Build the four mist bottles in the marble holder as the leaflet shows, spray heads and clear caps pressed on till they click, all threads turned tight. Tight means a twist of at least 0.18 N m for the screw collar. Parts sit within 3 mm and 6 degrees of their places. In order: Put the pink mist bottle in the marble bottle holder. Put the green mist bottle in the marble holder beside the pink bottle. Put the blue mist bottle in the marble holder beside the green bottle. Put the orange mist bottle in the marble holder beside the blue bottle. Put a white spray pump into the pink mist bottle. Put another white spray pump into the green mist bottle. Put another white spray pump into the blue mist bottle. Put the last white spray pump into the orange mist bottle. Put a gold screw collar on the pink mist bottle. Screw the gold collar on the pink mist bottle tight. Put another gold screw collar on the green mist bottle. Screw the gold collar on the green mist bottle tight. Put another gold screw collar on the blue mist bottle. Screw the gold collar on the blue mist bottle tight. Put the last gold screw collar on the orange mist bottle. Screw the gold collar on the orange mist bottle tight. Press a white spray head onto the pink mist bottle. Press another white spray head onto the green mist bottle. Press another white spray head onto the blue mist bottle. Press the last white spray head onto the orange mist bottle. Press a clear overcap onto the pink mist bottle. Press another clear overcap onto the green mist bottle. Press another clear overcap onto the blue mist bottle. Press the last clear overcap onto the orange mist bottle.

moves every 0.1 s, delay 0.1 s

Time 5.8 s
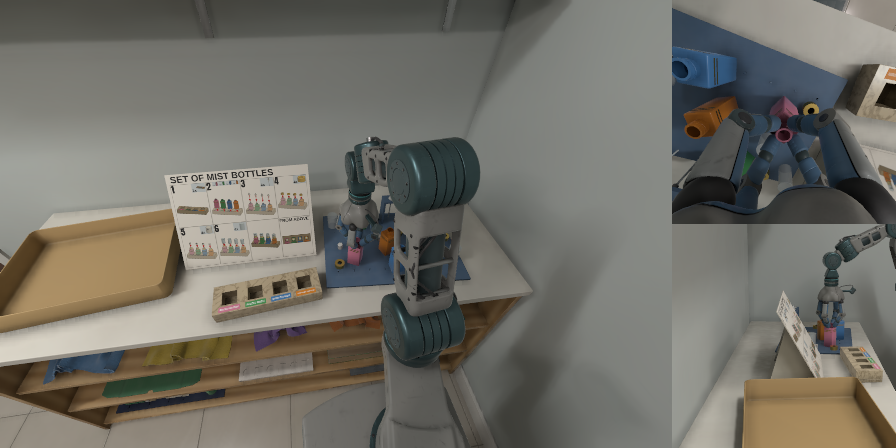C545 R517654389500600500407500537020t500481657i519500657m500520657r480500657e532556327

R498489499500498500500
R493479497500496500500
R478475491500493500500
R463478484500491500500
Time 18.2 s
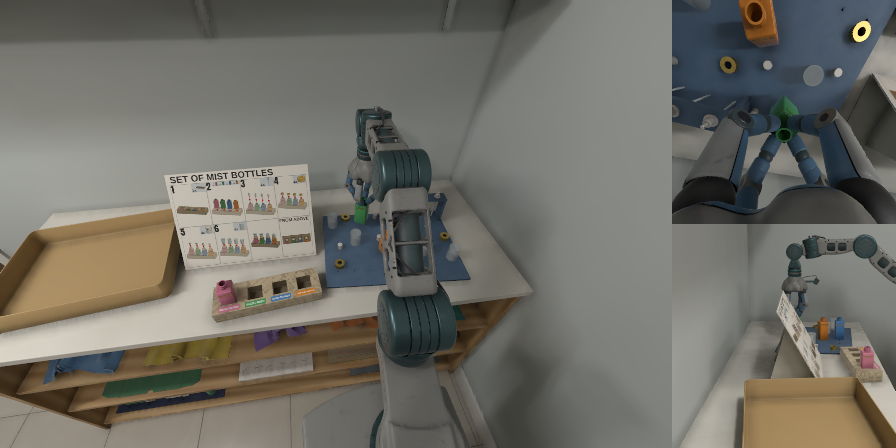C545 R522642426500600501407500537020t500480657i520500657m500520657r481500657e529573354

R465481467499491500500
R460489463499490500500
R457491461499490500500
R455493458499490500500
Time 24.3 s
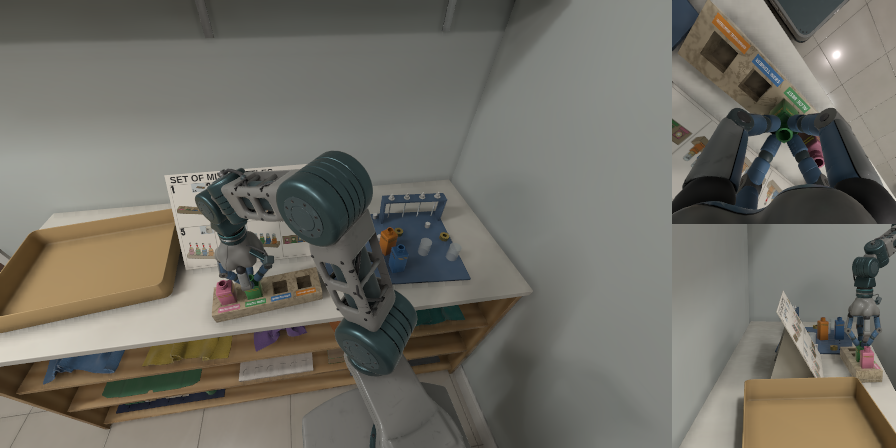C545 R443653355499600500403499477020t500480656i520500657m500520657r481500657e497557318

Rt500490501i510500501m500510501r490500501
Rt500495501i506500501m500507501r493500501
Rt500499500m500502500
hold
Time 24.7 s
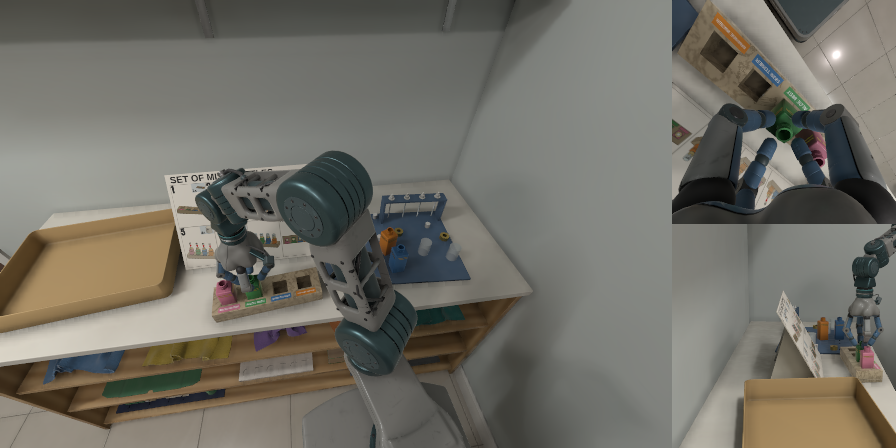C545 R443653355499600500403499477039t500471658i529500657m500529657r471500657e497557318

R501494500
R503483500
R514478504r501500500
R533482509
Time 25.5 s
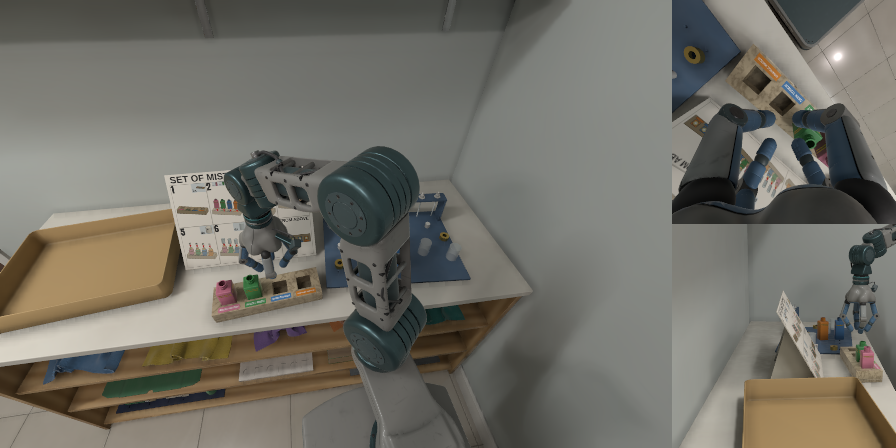C545 R464643360499600500403500477038t500471657i529500657m500528657r472500657e516553313

R561491516
R564492516500501499500
R565493517499502499500
R565494517
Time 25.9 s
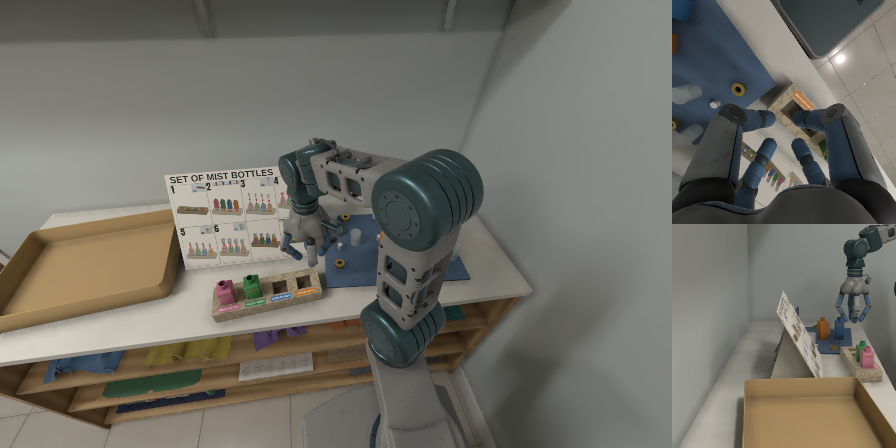C545 R491640366499600500402499479038t500471657i529500657m500528657r472500657e531552309

R564496517
R563498517500501499500
R561499516
R558500515
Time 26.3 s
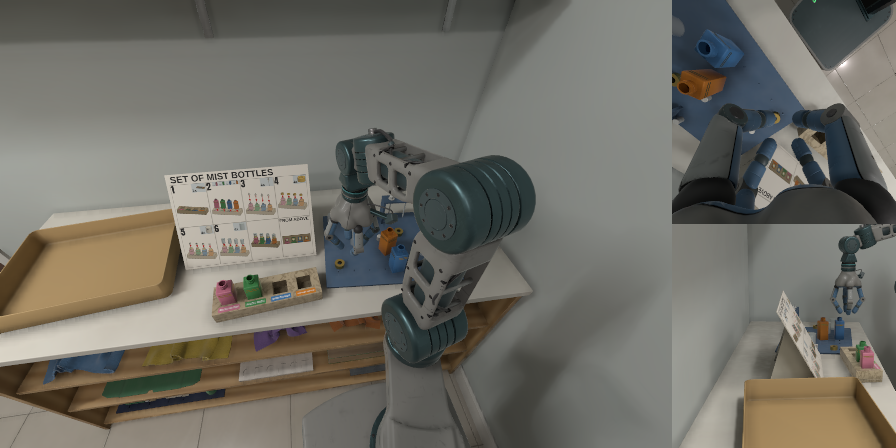C545 R515638373499600500402499480038t500471657i529500657m500528657r472500657e539552308

R554501514501501500500
R552502513500502500500
R545504512
R535509509
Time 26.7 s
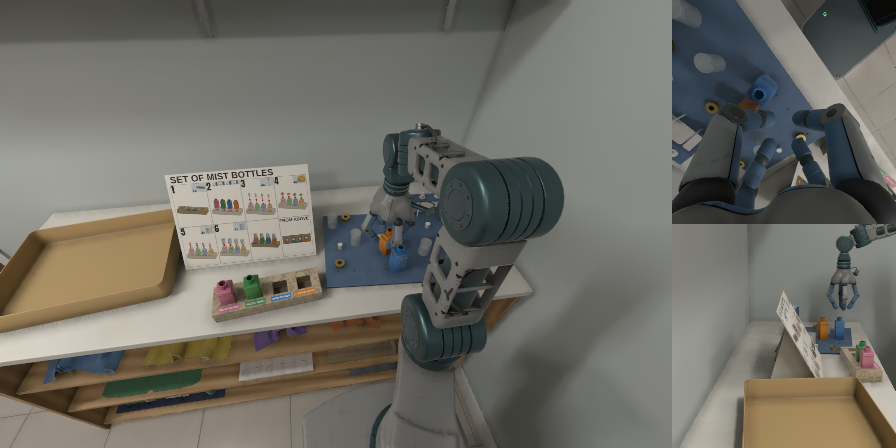C545 R541639379499600499402499482038t500471657i529500657m500528657r472500657e548552311

R522511506501500499500
R511511503
R503509501
R500506500
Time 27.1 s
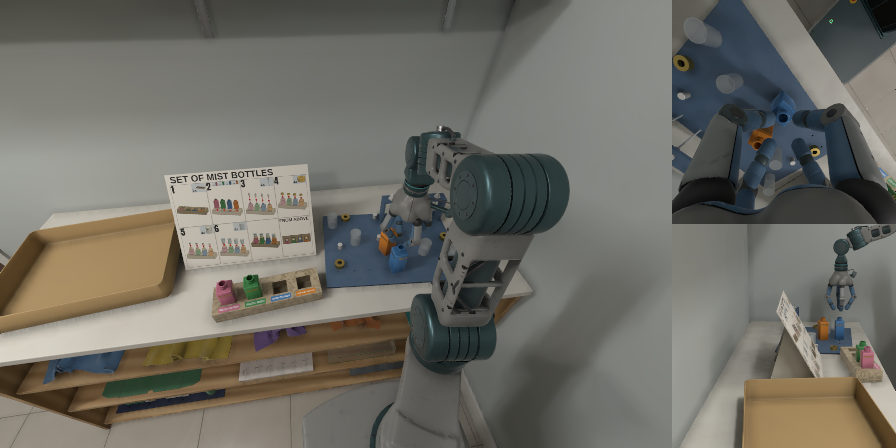C545 R549643381500600500402500482038t500471657i529500657m500528657r472500657e550553314

R500503500
hold
hold
hold
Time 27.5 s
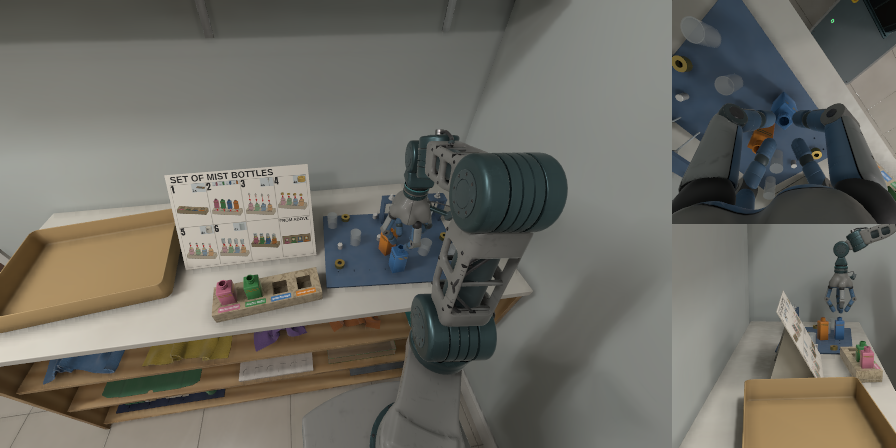C545 R550644381500600500402500482038t500471657i529500657m500528657r472500657e550553314

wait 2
R499508500500499500500
R499515500500498500500
R500518500
R500518500
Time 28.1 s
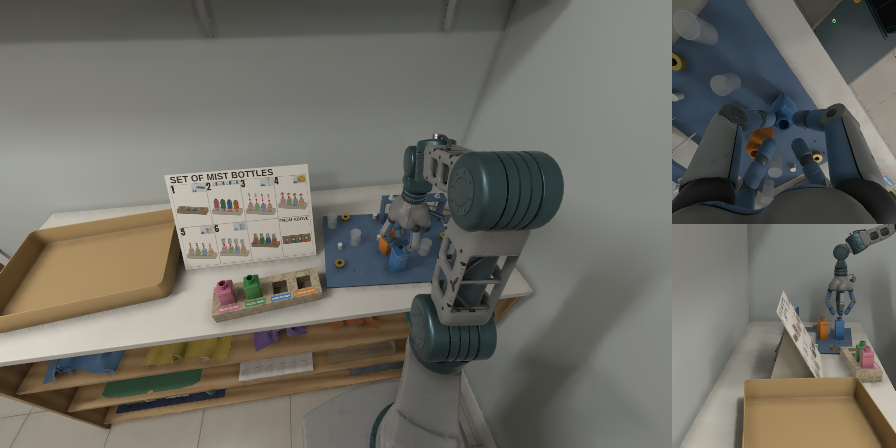C545 R549650381500600500402500480038t500471657i529500657m500528657r472500657e550553316

R500515499
R500511500
R500505500
R500502500
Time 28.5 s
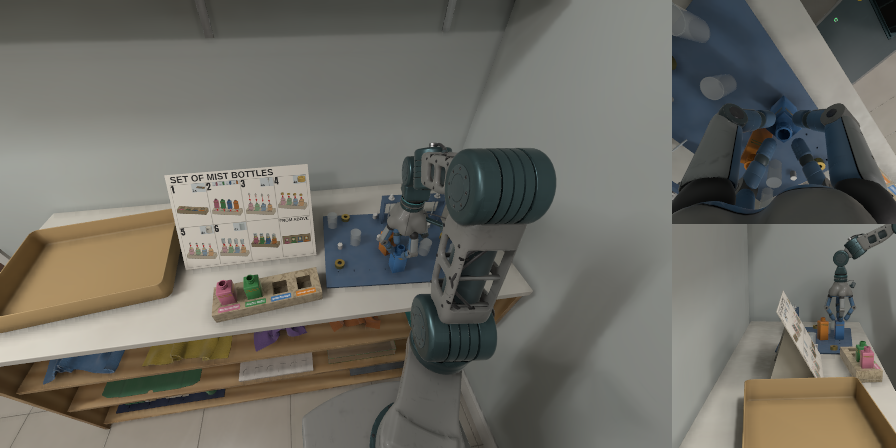C545 R549654381500600500402500480038t500471657i529500657m500528657r472500657e550554318

hold
hold
Rt500506500i495500500m500495500r506500500
Rt500512500i489500500m500489500r512500500
Rt500512500i489500500m500489500r512500500
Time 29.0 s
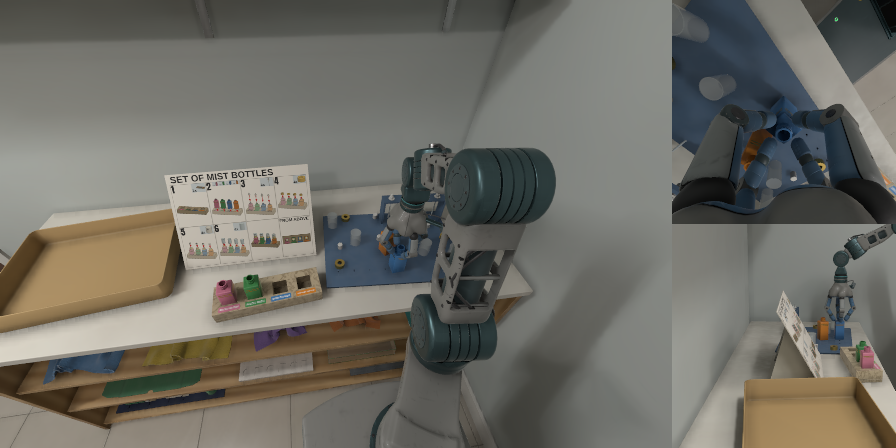C545 R549655381500600500402500480032t500475658i526500657m500526657r475500657e550554318

Rt500505500i492500500m500492500r505500500
Rt500505497i492500496m500492496r508500496
Rt500511494i484500491m500484491r516500491
R499500499t500515492i478500487m500478487r522500487
R493494498t500515492
R484487496500499500500
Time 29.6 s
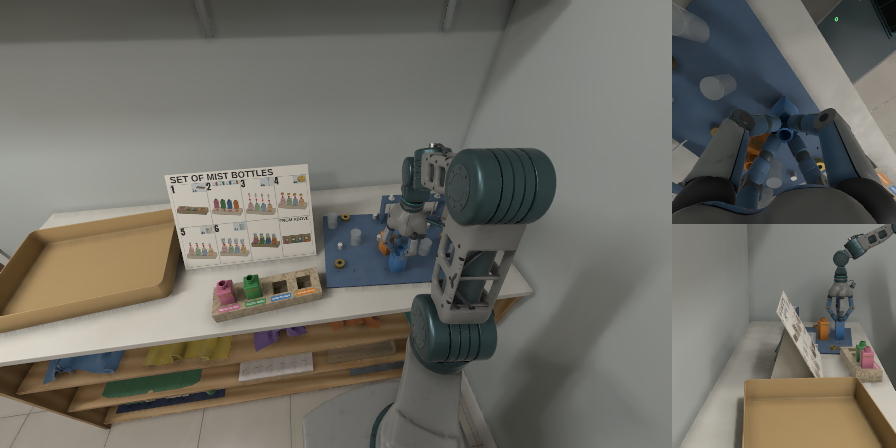C545 R549654381500600500402500480020t500481658i520500658m500520658r481500658e550553317

R468486492
R454489488
R448491486
R447491486
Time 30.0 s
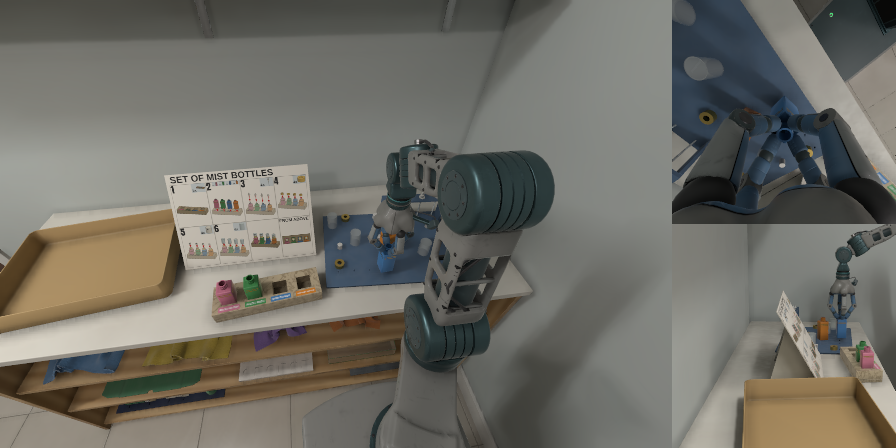C545 R534649377500600500402500479020t500481657i520500658m500520658r481500658e544552312

R447491486499499500500
R447491486
R447491486
R447491486
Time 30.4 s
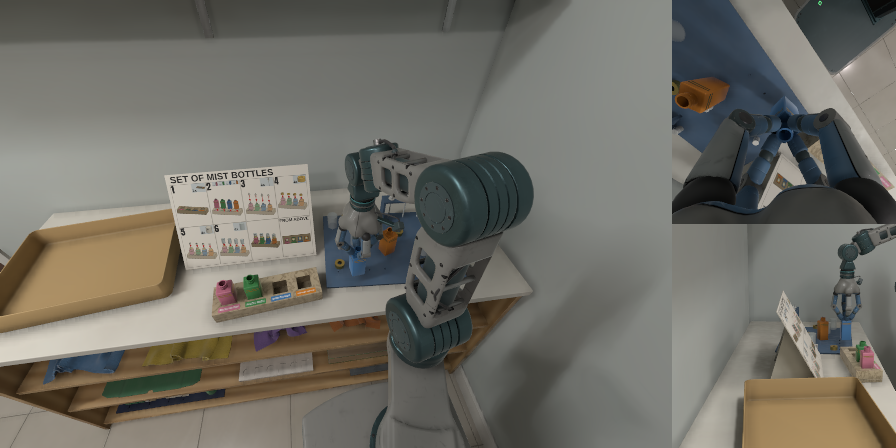C545 R511645371501600500402500479020t500481657i520500658m500520658r481500658e536552310

R447491486500499501500
R447491487
R447491486500499500500
R447491486
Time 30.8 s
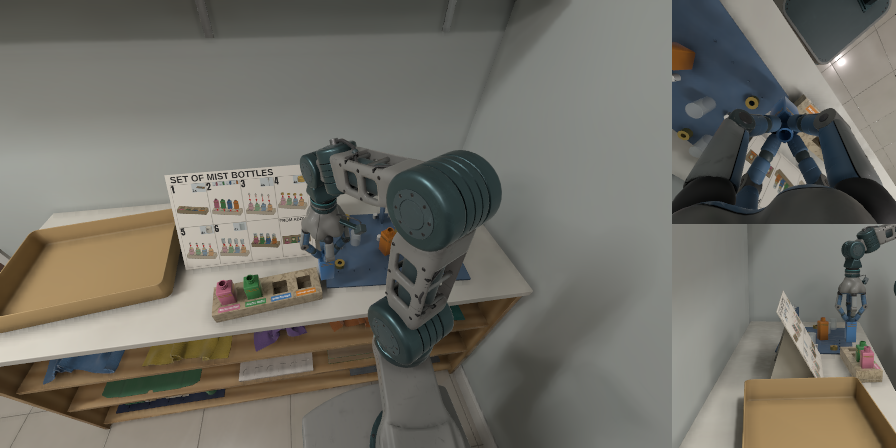C545 R488641366500600500402500478020t500481657i520500658m500520658r481500658e526552311

R448491486
R451492487
R460498489500499501500
R470504492
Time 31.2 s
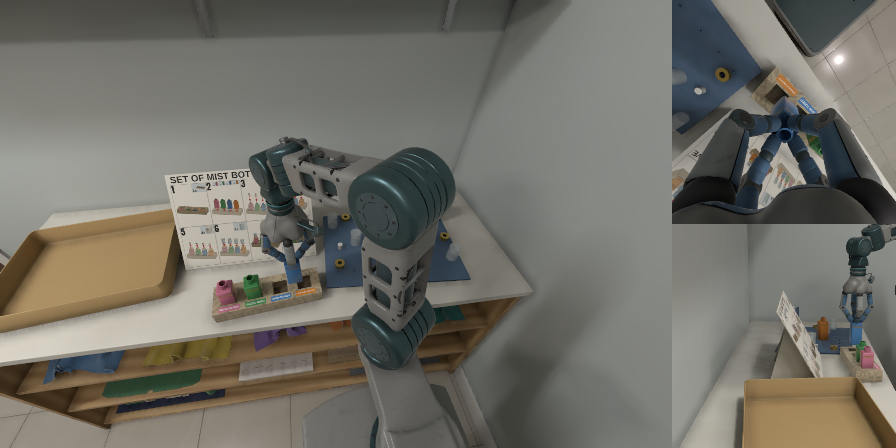C545 R467638360501600500403501477020t500481657i520500658m500520658r481500658e515553312

R483508496
R493509499
R498507500
R500505500
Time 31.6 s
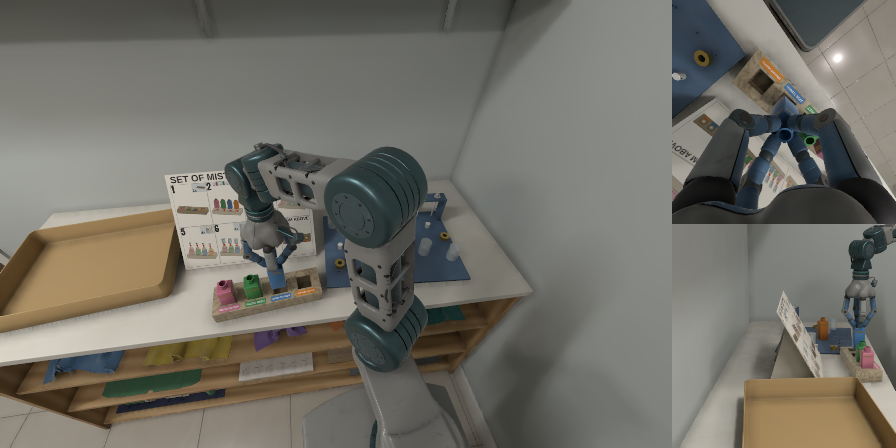C545 R460641359500600500403500477020t500481657i520500658m500520658r481500658e512553314

hold
hold
hold
hold
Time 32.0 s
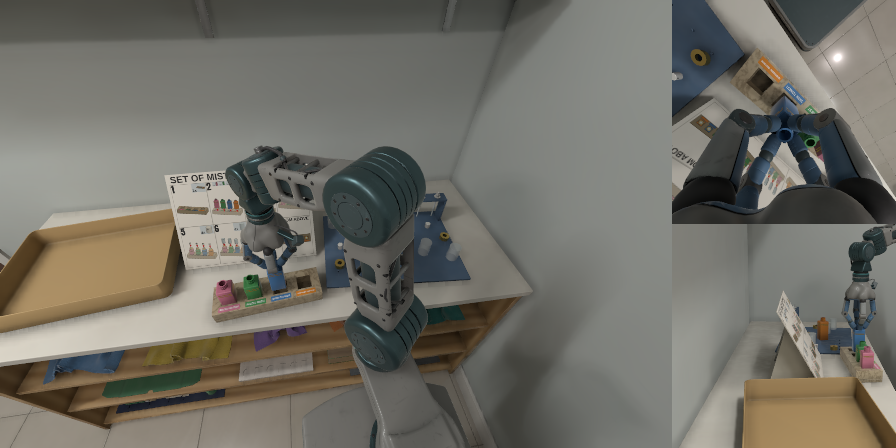C545 R460642359500600500403500477020t500481657i520500658m500520658r481500658e512553314

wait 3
R500501500
R500504500
R501505500
R501505500
R501505500
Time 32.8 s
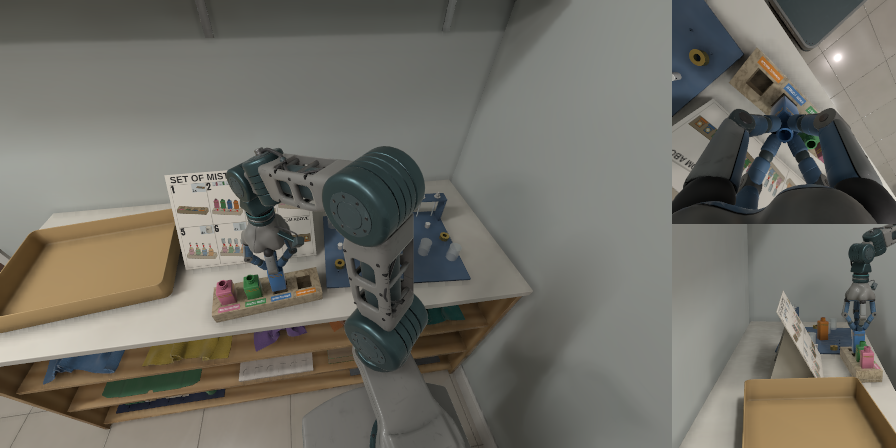C545 R460643359500600500403500477020t500481657i520500658m500520658r481500658e512554314

R500505500
R500505500
R500505500
R500505500
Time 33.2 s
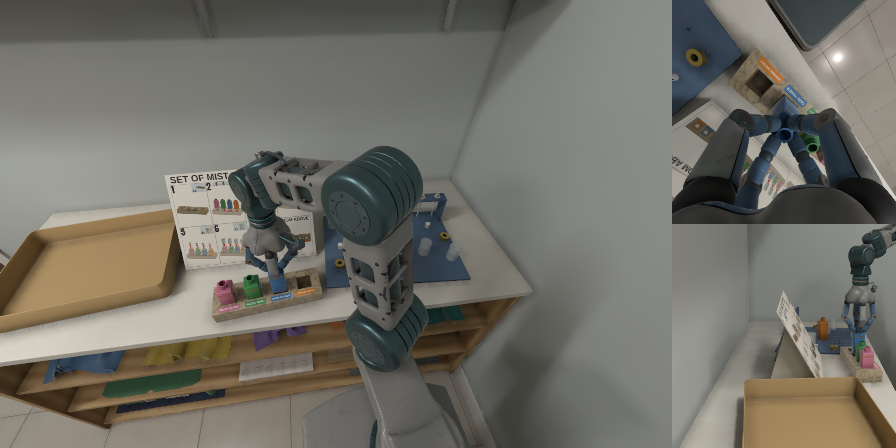C545 R460646359500600500403500477020t500481657i520500658m500520658r481500658e511554315

R500505500
R500506500
R500506500
R500505500
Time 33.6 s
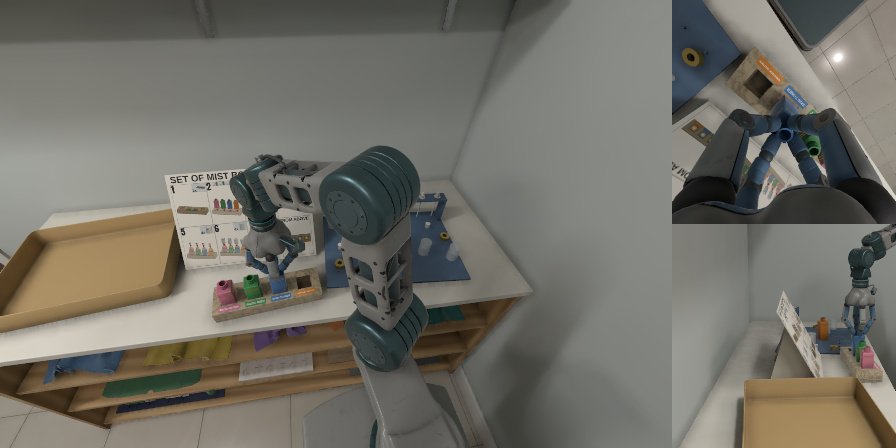C545 R460648359500600500403500477020t500481657i520500658m500520658r481500658e510554316

R500504500
R500505500
R500505500
R500505500
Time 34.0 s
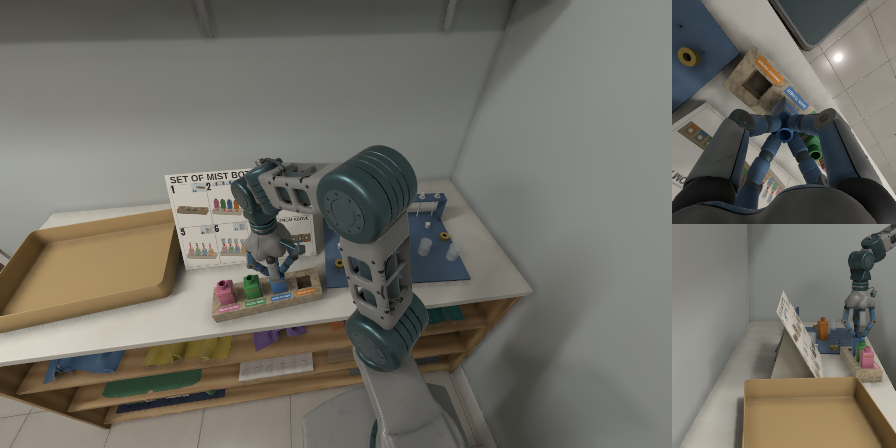C545 R460650359500600500403500477020t500481657i520500658m500520658r481500658e509554316

R500505500
R500506500
R500506500
R501505500
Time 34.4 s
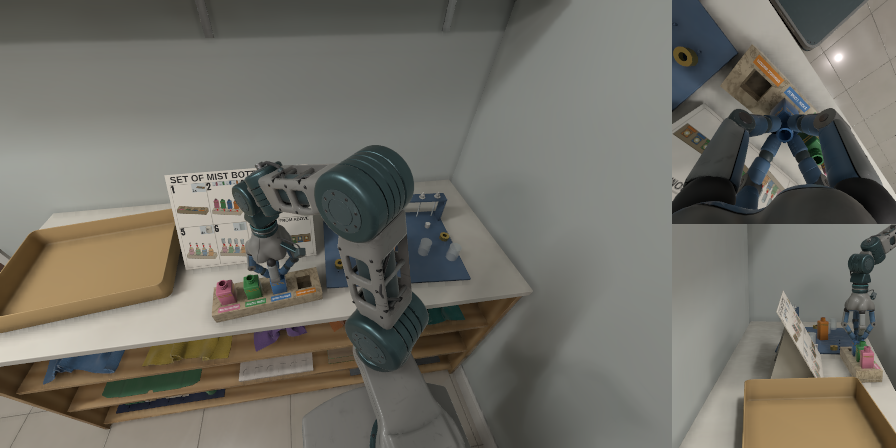C545 R460653359500600500403500477020t500481657i520500658m500520658r481500658e509555317

R500504500
R500505500
R500500500
hold
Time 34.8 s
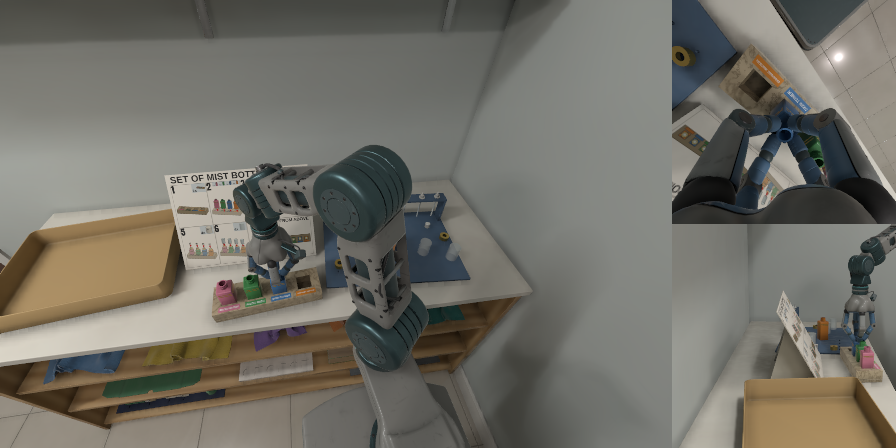C545 R460653359499600500403500477020t500481657i520500658m500520658r481500658e508555317

hold
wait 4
Rt500510494i484500491m500484491r516500491
Rt500500498i497500497m500496497r503500497
Rt500492500i507500500m500507500r492500500
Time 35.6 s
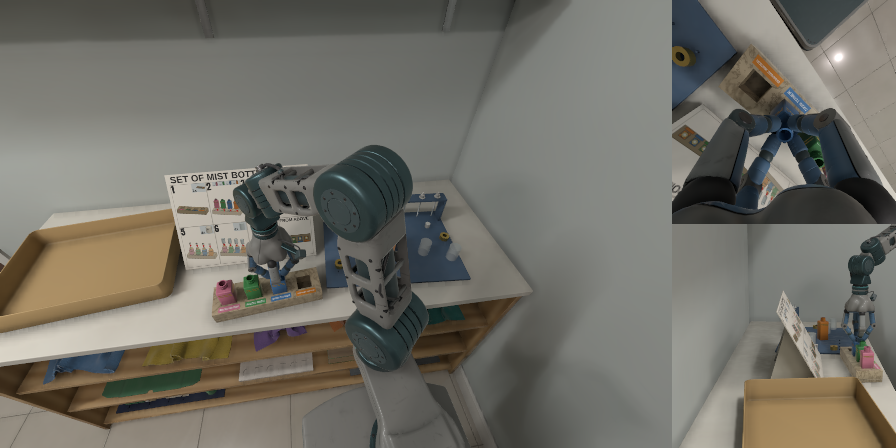C545 R460653359500600500403500477020t500481657i520500658m500520658r481500658e509555317

Rt500490501i509500500m500509500r490500500
Ri509500501m500509501r490500501
Ri504500500m500504500r495500500
Ri501500500m500501500
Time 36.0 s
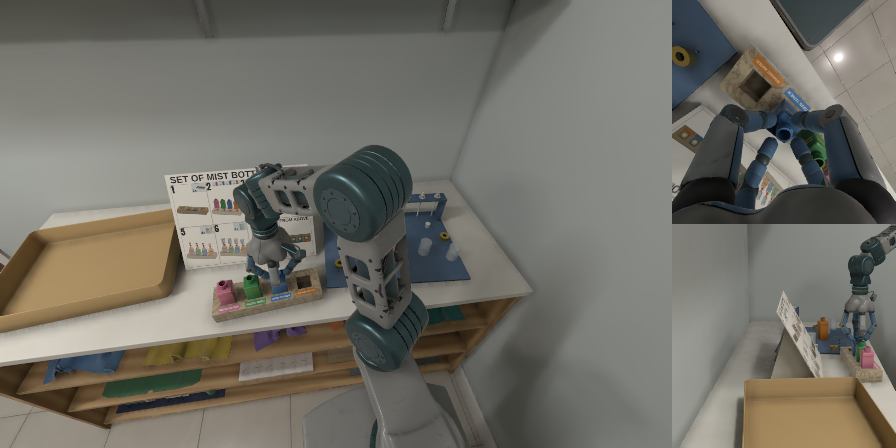C545 R460653359500600500403500477038t500471658i528500657m500528657r472500657e509555317

R500499500
R501490500
R503480502
R518479509500498500500
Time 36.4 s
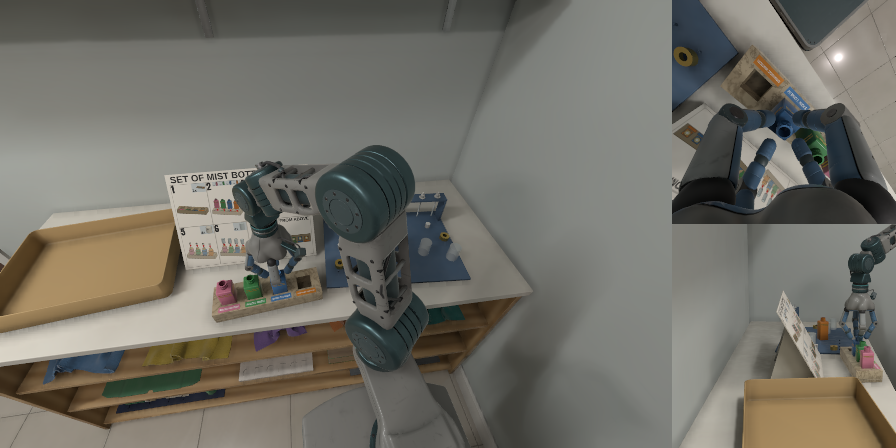C545 R461651359500600500403500477038t500471658i529500657m500529657r471500657e509554316

R535484517500497500500
R545488522500497500500
R546489523500496500500
R546491523500496499500
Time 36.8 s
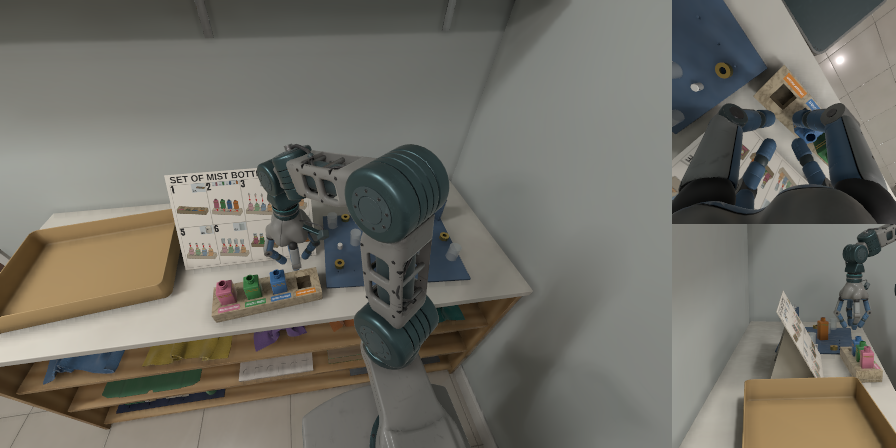C545 R478643367499600500404499472038t500471658i529500657m500529657r471500657e521553315

R547492523500497499500
R547493523500497500500
R546493524500496500500
R546494524500496499500
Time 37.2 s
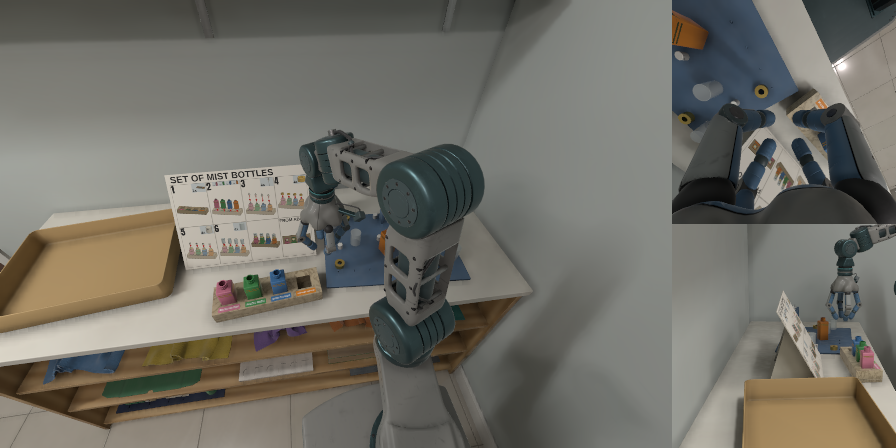C545 R495640376499600500405499468038t500471658i529500657m500529657r471500657e528553315

R547496523500497499500
R547497523500497500500
R547498523500497500500
R547499523500496500500
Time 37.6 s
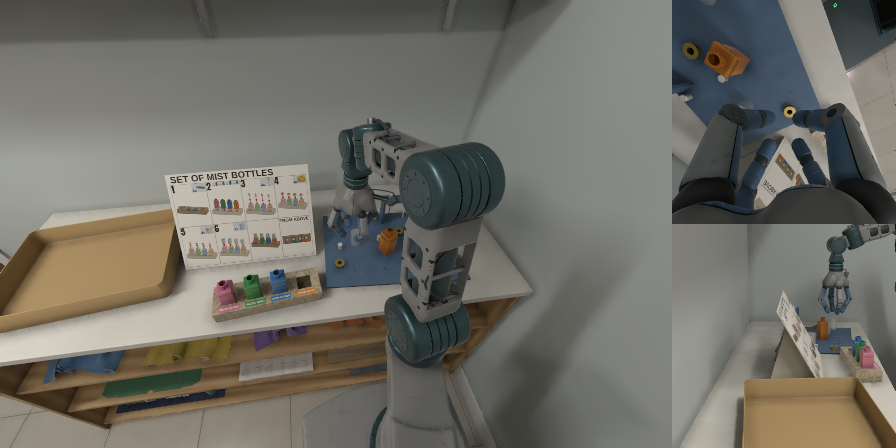C545 R518638387499600500408499462038t500471658i529500657m500529657r471500657e537554320

R546500524500496499500
R545501523500497499500
R543502521500497500500
R534506516501497500500
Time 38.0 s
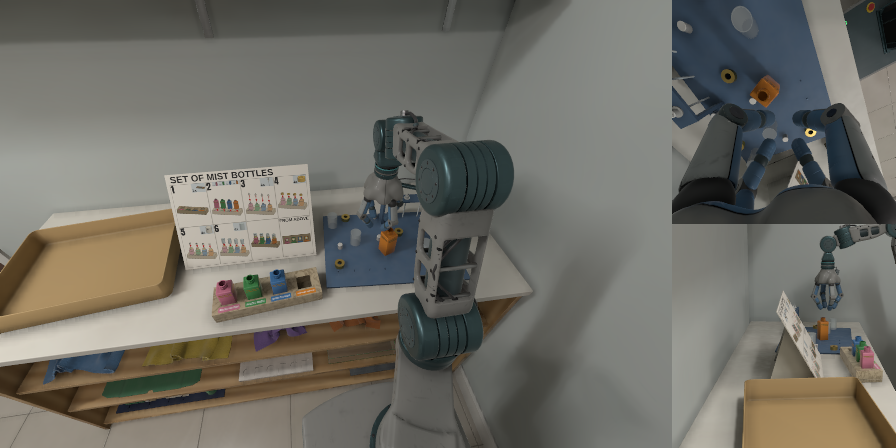C545 R537639396500600499410499457038t500471658i529500657m500529657r471500657e544556327

R523511512
R511512507t500501500
R505510503
R502507500
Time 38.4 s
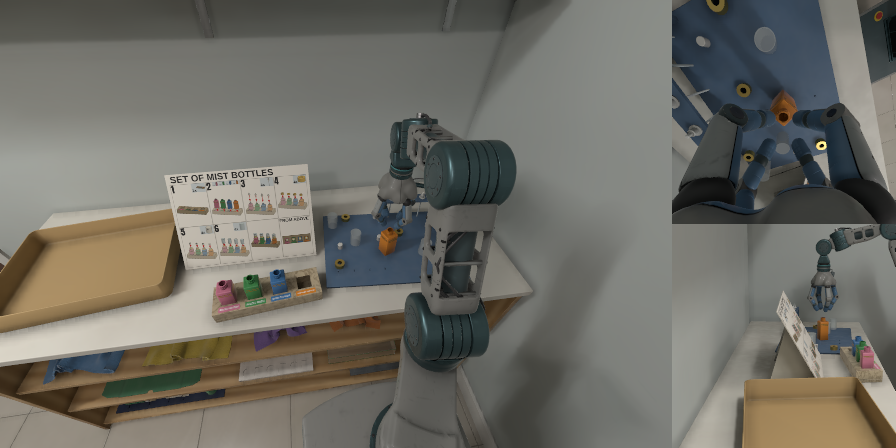C545 R544643399500600500410500455038t500472658i529500657m500529657r471500657e547557330

R500504499
hold
hold
R500500500
hold
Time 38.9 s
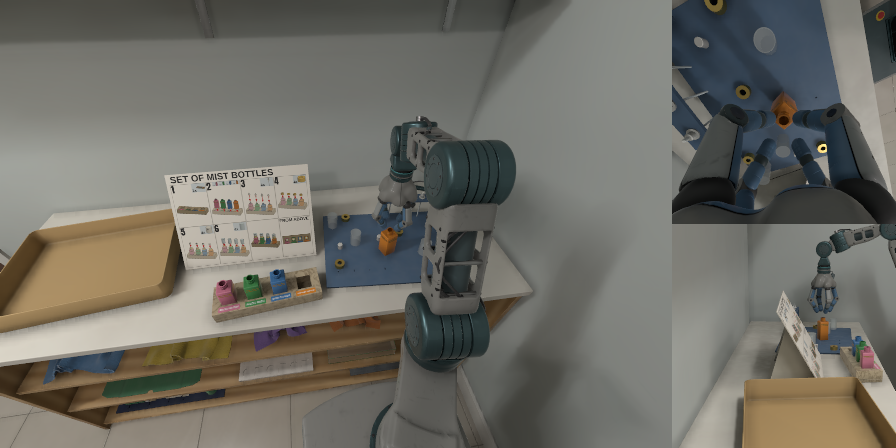C545 R544644399500600500410500456037t500472658i529500657m500529657r471500657e547557330

hold
R500508500500498500500
R500515500500497500500
R500518500
R500518500
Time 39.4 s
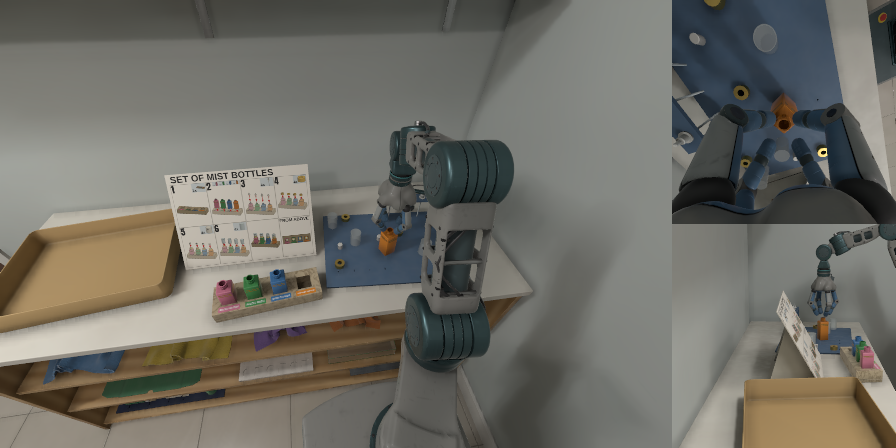C545 R544650399500600500412500453037t500472658i529500657m500529657r471500657e547558332

R500515499
R500511500
R500506500
hold
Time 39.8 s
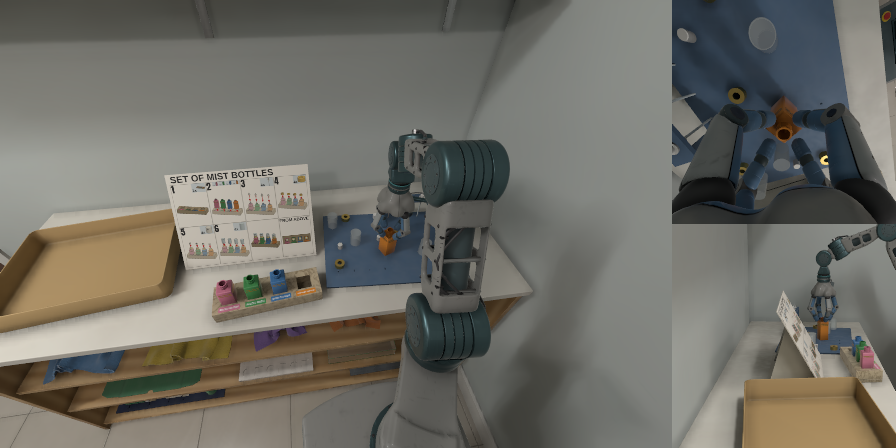C545 R544654399500600500412500453037t500472658i529500657m500529657r471500657e547559334

hold
hold
Rt500512500i489500500m500488500r511500500
hold
Rt500512499i488500500m500488500r511500500
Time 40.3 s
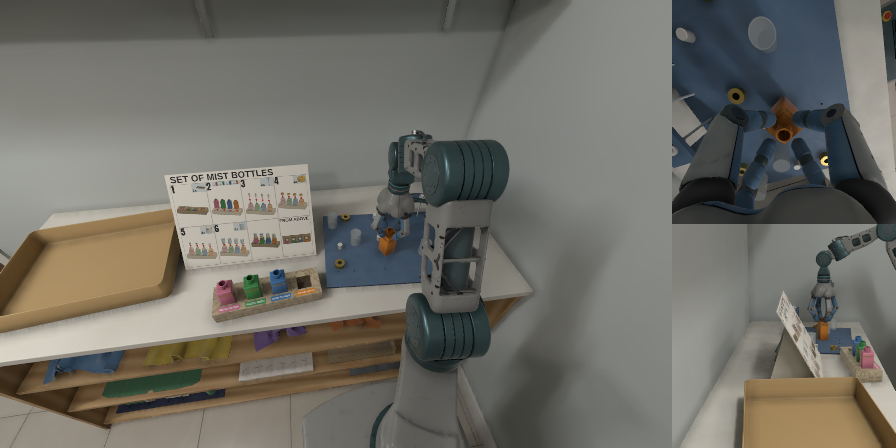C545 R544655399500600500412500453026t500478658i524500657m500523658r476500657e547559334

Rt500497499i495500500m500494500r505500500
Rt500501499i499500500m500497499r501500500
Rt500509496i490500494m500489494r509500495
Rt500515494i482500490m500481490r517500491
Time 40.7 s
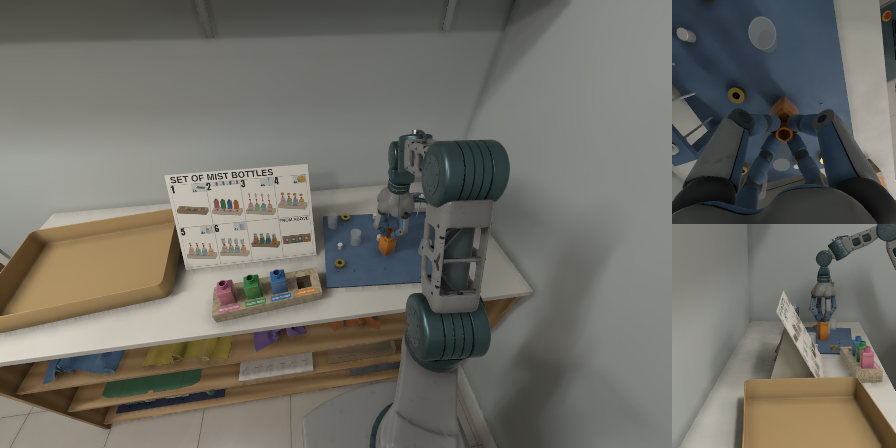C545 R544654399500600500412500453020t500481658i520500658m500520658r481500658e547559334

Rt500518491i476500486m500475486r523500487
R497498498
R491491495500501500500
R480486489500502500500
R466486481500504500500
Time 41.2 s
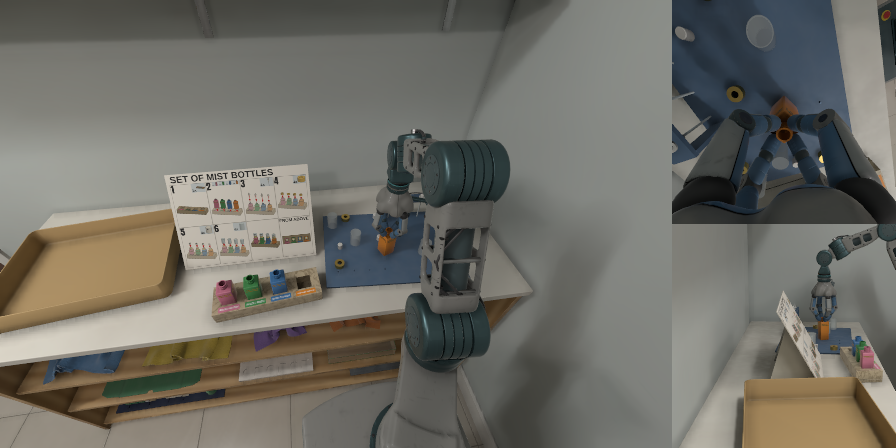C545 R541652398500600500411500454019t500481658i520500658m500520658r481500658e545557331

R457488476500505500500
R454489474500505500500
R454489474499505500500
R454489474499505500500
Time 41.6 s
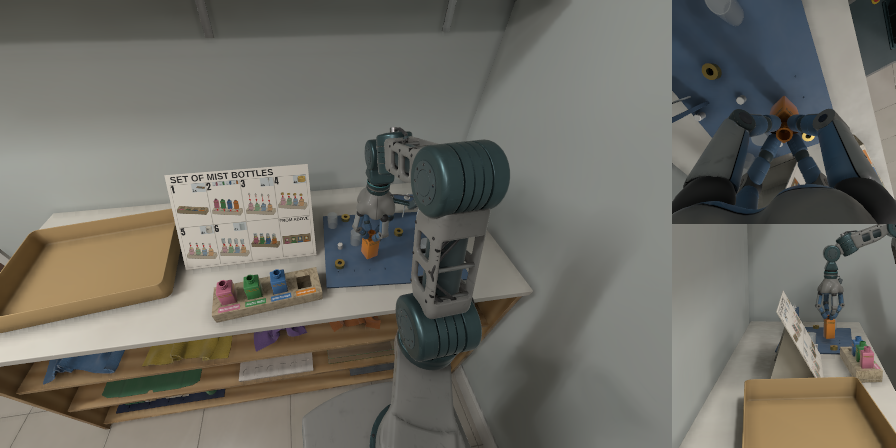C545 R523647388500600501408500461019t500481658i520500658m500519658r481500658e538554322

R454490474499505500500
R454490474499504500500
R454489475499504500500
R454489474499505500500
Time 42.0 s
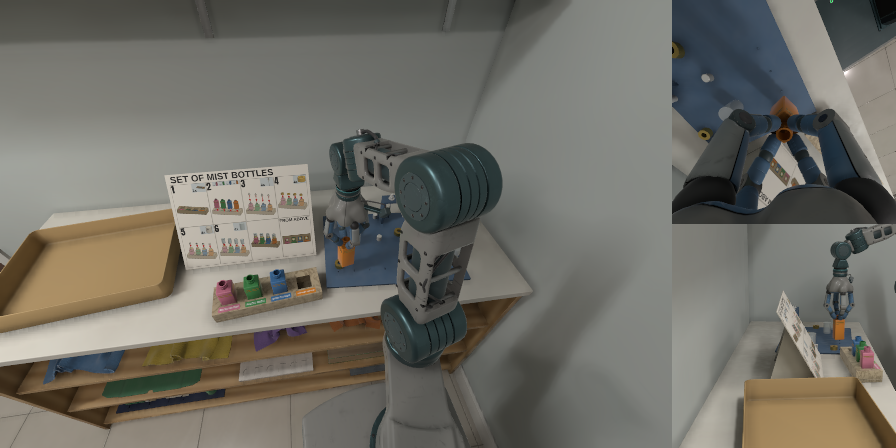C545 R504642377500600500406500467019t500481658i520500658m500519658r481500658e531553315

R455490474500505500500
R456490475500505500500
R461494479500504501500
R470500484499503501500
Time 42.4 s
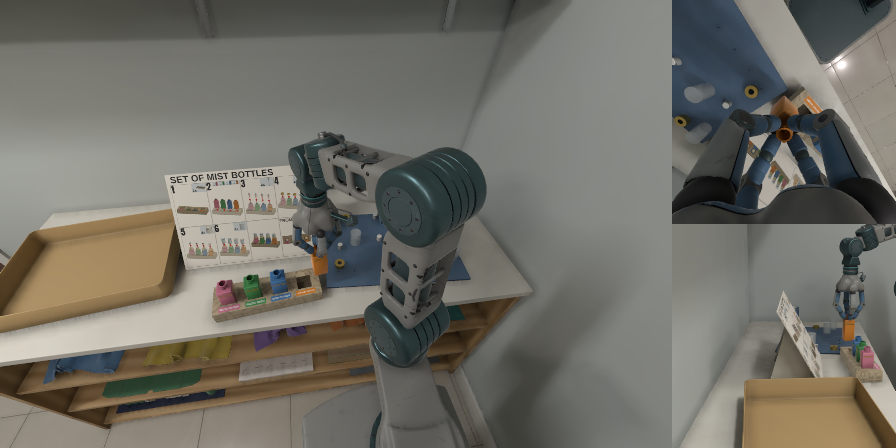C545 R484638367501600501403501475019t500481658i520500658m500519658r481500658e525552311

R482506489
R492509495
R497508498500500500500
R499506500
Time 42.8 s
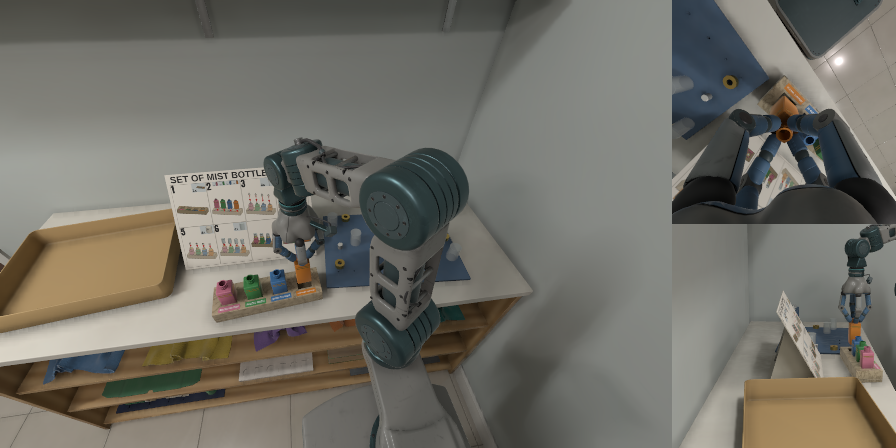C545 R477641363500600500403500476019t500481658i520500658m500519658r481500658e522552312

hold
hold
R501500500
hold
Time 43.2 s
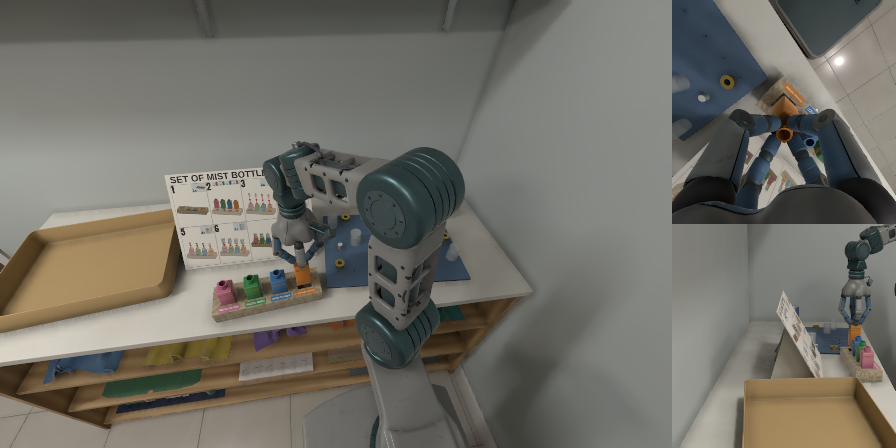C545 R477642363500600500403500477019t500481658i520500658m500519658r481500658e522552312

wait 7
R500501500
R500503500
R500505501
R500506501
